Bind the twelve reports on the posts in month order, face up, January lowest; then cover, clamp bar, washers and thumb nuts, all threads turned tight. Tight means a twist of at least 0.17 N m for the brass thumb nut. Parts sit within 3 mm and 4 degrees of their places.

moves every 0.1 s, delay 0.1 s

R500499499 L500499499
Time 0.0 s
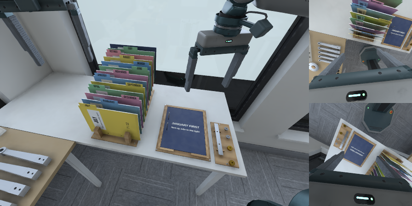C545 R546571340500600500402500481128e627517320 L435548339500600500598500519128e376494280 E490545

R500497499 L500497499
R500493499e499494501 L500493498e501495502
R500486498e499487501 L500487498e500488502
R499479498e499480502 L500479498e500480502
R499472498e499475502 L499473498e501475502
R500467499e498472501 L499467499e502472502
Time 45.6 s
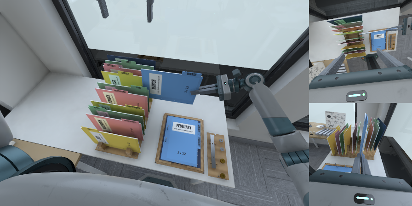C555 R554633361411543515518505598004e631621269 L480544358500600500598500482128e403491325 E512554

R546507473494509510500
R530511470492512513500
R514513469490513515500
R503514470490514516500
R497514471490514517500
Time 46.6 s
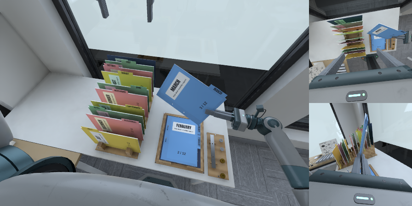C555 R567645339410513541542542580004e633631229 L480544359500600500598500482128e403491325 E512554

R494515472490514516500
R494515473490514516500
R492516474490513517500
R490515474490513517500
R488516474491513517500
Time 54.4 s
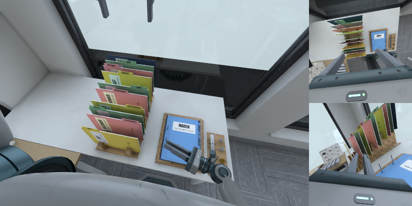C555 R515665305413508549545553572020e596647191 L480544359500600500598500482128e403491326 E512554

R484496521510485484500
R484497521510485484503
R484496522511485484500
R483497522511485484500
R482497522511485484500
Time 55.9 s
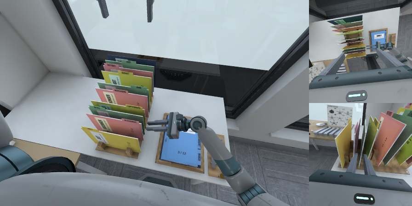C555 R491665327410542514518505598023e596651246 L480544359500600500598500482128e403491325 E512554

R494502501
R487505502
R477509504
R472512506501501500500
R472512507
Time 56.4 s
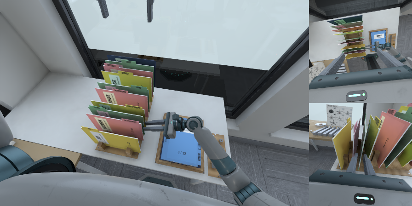C555 R486667328410542514518505598023e593652247 L480544359500600500598500482128e403491325 E512554

R477509505
R487505503
hold
hold
R500499499500500500477
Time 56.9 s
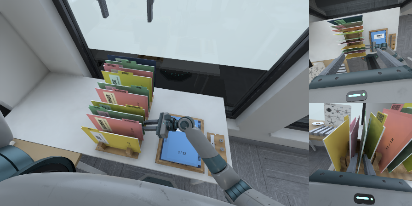C555 R479671330410542515519504598023e585653249 L480544359500600500598500482128e404491325 E512554

hold
R500499499
hold
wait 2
R509492498
R519483496
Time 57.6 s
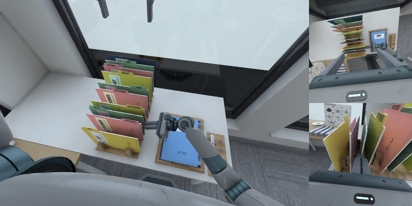C555 R479670330410542515518505598004e585653249 L480544359500600500598500482128e403491325 E512554

R533471494
R543463493
R550459491
R554459491
R557463490
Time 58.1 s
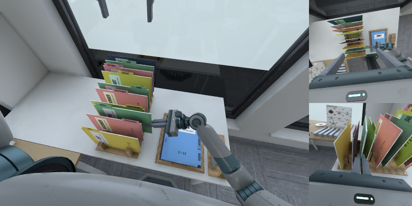C555 R492660328411543514518505598004e597650248 L480544359500600500598500482128e403491325 E512554

R560469489
R563477488
R564485486
R565491486
R565495486
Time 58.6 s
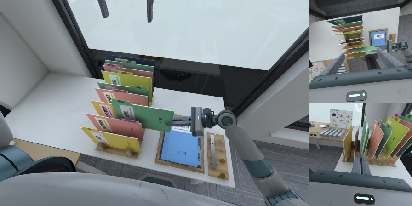C555 R521648323411543515518505598004e621640239 L480544359500600500598500482128e403491325 E512554

R566497486e535477470
R565498485
R565499485499502503500
R562501484497505505500
R550504483494508509500
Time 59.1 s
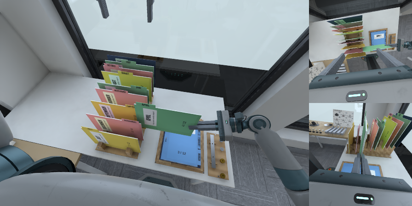C555 R546647319410542515519505598004e633631228 L480545359500600500598500482128e403491325 E512554

R535507483492511513500
R518509485490513515500
R507510487489514516500
R500509489489514516500
R498509490490514517500
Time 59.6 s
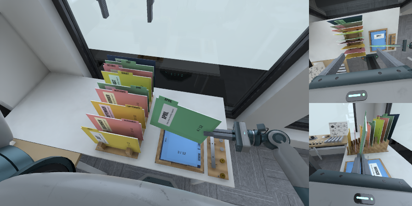C555 R561650313408529525532521592004e635628211 L480544359500600500598500482128e403491325 E512554

R499509490490514517500
R499510489490514516500
R500509489490514516500e471512468
R499510489490514516500
R498510490490514516500
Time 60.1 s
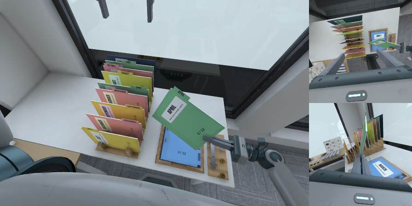C555 R561655308411511544544546577004e623634193 L480545359500600500598500482128e403491325 E512554

R497510491490514516500
R495510491490513516500
R493510491491513516500
R491510491491514517500
R489511491491514517500
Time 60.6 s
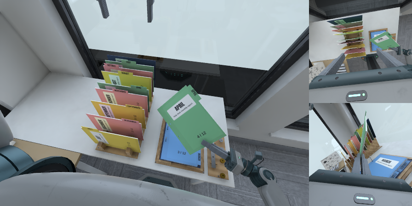C555 R560660305420501559545566560004e612636183 L480545359500600500598500482128e403491326 E512554

R488511492490514516500
R486511493491513516500
R484511493491513516500
R482511493491513516500
R481512493491513516500
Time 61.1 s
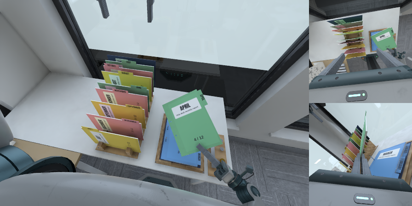C555 R555666302437493577536586537004e591639170 L480545359500600500598500482128e403491326 E512554

R479511493491514516500
R478512493491514516500
R477513493491514516500
R477514494491513516500
R477516494491513516500
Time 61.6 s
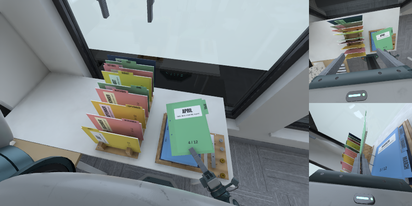C555 R546672299456494590520597516004e569638162 L480545359500600500598500482128e404491326 E512554

R478520494491513515500
R480524493492512514500
R485523494494509510500
R491519496497505506500
R496511498
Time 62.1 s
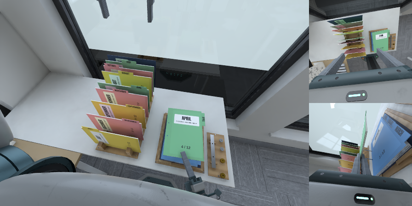C555 R538680297473499596502600501004e551636160 L480545359500600500598500482128e404491326 E512554

R499506499
R501502499501500500500
R501500499
hold
hold
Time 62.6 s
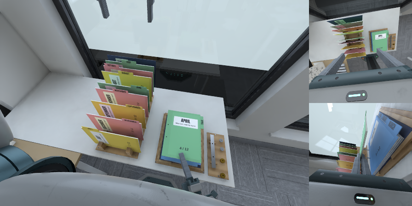C555 R537684297475500597500600500004e548636161 L480545359500600500598500482128e404491326 E512554

R500501499501501500500
R500504499
R500506499
R501507499502501500500
R501507499
R500506499
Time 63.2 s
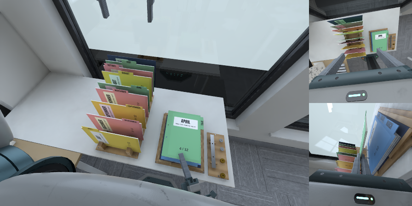C555 R537686297476500597500600500004e546637163 L480545359500600500598500482128e404491326 E512554

R500504499
hold
hold
hold
R500503499500500499500
R500509499
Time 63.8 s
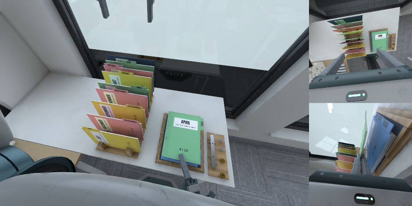C555 R537688297476500597500600500004e546638163 L480545359500600500598500482128e404491326 E512554

R500517499499500498500
R501524499497500497500
R501527499494500496500
R501525499492500496508
R500516499
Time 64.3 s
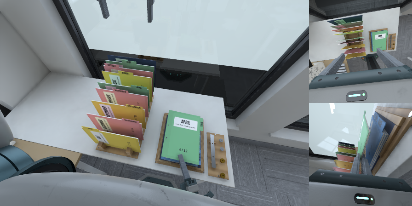C555 R537693297476497597499600503008e545640168 L480545359500600500598500482128e404491326 E512554

R500502499
R504499492
R508499484
R514498473
R519498464
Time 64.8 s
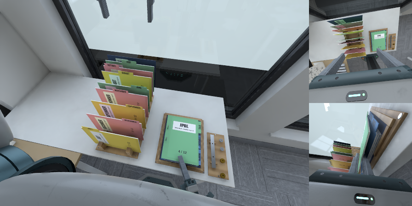C555 R539697294476504597503600497014e547638164 L480545359500600500598500482128e404491326 E512554

R521497458
R521496459501500499500
R511488472502498497500
R499479487504495494500
R487465499507491490500
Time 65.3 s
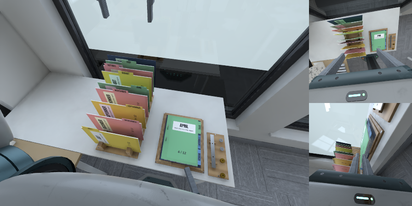C555 R546695280475504597504600497014e550633156 L480544359500600500598500482128e404491326 E512554

R481455505510487487500
R479453512511485485500
R479456519511484485500
R482461529511485485500
R483466535512485484503
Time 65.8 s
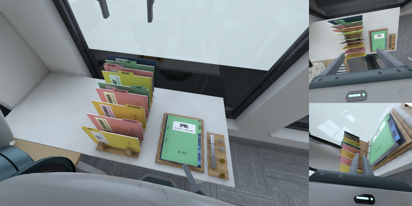C555 R539678283459498591521597512014e559631153 L480545359500600500598500482128e404491326 E512554

R484470542512485484500
R485474545511484484500
R486477549511484484500
R488479551511485484500
R488481554511485484500
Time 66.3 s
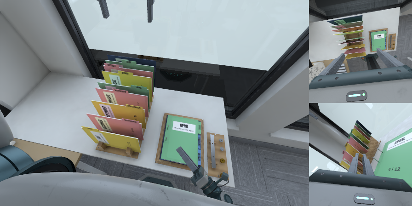C555 R531666301438496579538586534017e580641168 L480545359500600500598500482128e404491326 E512554

R489482555511485484500
R489483556511485484500e546516584
R489484556510485484503e540511586
R489484557510485483500e533506589
R489484557510485483500e528500590
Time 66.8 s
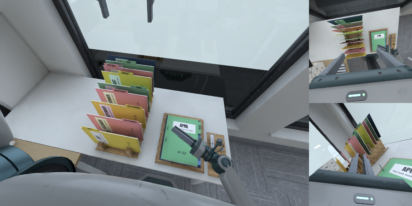C555 R525658325422500562546568557019e600649201 L480544359500600500598500482128e403491326 E512554

R489484556511485483500
R490484556511485484500
R490484556511485484500
R490484556510485484503
R490484556510485483500
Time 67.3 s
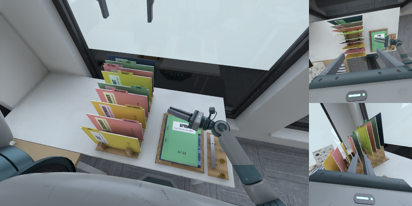C555 R519651352410512543543543579020e607646246 L480545359500600500598500482128e403491325 E512554

R490485556510485483500
R490485556511485483500
R489486555511485484500
R488486553510486484500
R486488551509487485500
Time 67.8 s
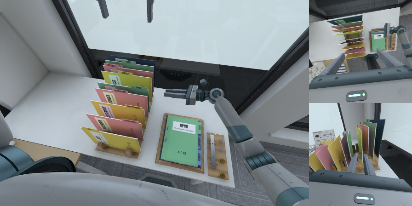C555 R515646374407527526533522592023e604636275 L480545358500600500598500482128e403491325 E512554

R482491547508489486500
R479494541507490488500
R479497529505494492500
R482500516503497495500
R488501506
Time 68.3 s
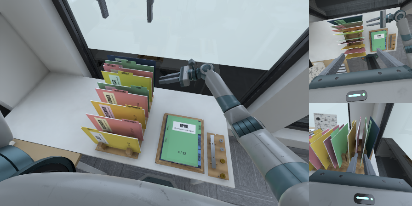C555 R507642393410541514519506598023e592619301 L480545358500600500598500482128e403491324 E512554

R494500501501500499500
hold
hold
hold
R494502501
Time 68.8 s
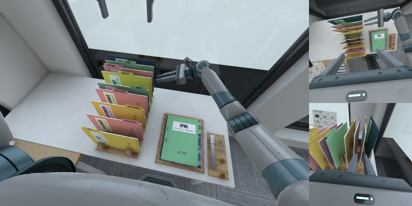C555 R504643395411542514518505598023e589618304 L480544358500600500598500482128e403491324 E512554

R487505502
R477509504
R472511506
R473511506
R478509505
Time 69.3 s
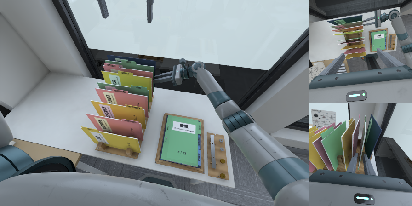C555 R496647397410542514518505598023e581617306 L480544358500600500598500482128e403491324 E512554

R487505502
hold
hold
R502499498501500500477
hold
